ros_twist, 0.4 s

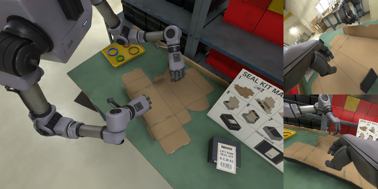R 317 -73 138, -17 44 -88, 71 67 20, 23, tips 15 29 124, 22 66 125, 5 68 125, -13 69 122, -33 70 109. L 452 122 133, 7 -10 -99, -37 92 -12, 28, tips 15 -25 125, 22 -68 125, 5 -68 125, -13 -69 122, -33 -69 110. Base. Camera 475 -432 841, -19 49 -85, 96 26 -6

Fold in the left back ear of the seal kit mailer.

right_twist: {linear: {x: 0.005, y: -0.007, z: 0.000}, angular: {x: 0.15, y: 0.22, z: -0.32}}
right_gripper: {position: 0.028}
right_thumb: {thumb_x: -0.001, thumb_y: -0.030, thumb_z: 0.006}
right_index: {index_x: 0.000, index_y: 0.017, index_z: 0.003}
right_middle: {middle_x: 0.000, middle_y: 0.008, middle_z: 0.001}
right_ring: {ring_x: 0.000, ring_y: 0.000, ring_z: 0.000}
right_little: {little_x: 0.000, little_y: 0.000, little_z: 0.000}
left_twist: {linear: {x: -0.001, y: 0.000, z: 0.000}, angular: {x: 0.00, y: 0.00, z: 0.00}}
left_gripper: {position: 0.028}
left_thumb: {thumb_x: 0.000, thumb_y: 0.000, thumb_z: 0.000}
left_index: {index_x: 0.000, index_y: 0.000, index_z: 0.000}
left_middle: {middle_x: 0.000, middle_y: 0.000, middle_z: 0.000}
left_ring: {ring_x: 0.000, ring_y: 0.000, ring_z: 0.000}
left_little: {little_x: 0.000, little_y: 0.000, little_z: 0.000}
cmd_vel: {linear: {x: 0.000, y: 0.000}, angular: {z: 0.000}}
